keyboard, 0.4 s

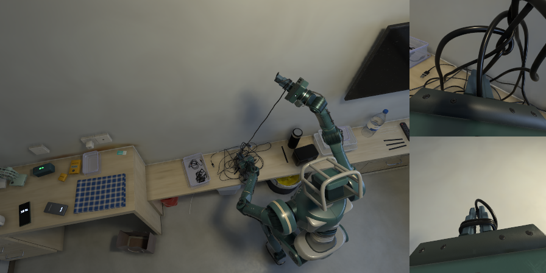R 267 949 839, -79 -24 57, 29 -96 0, 9. L 130 1863 920, -48 30 82, 86 0 51, 7. Base. Camera 1998, -6 86 50, 100 7 0

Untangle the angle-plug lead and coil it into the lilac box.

R> x9 L> d3 f6 k1 e1 x7
